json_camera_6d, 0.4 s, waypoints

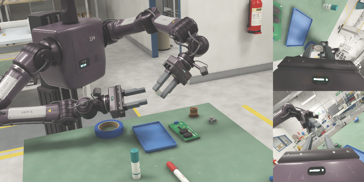R 23 18 1181, 97 -21 -10, 11 78 -61, 42. L 83 1 1169, -65 76 -3, -53 -48 -70, 43. Camera 620, -7 -93 -37
{"right": {"position": [0.023, 0.018, 1.181], "rotation": [-0.204, -0.586, -0.784, 0.107, 0.783, -0.613], "gripper": 0.042}, "left": {"position": [0.083, 0.001, 1.169], "rotation": [0.549, 0.438, -0.712, -0.526, -0.480, -0.702], "gripper": 0.043}}

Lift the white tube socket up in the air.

{"right": {"position": [0.069, 0.008, 1.178], "rotation": [-0.196, -0.591, -0.783, 0.111, 0.779, -0.616], "gripper": 0.042}, "left": {"position": [0.083, 0.001, 1.169], "rotation": [0.549, 0.438, -0.711, -0.526, -0.480, -0.702], "gripper": 0.033}}
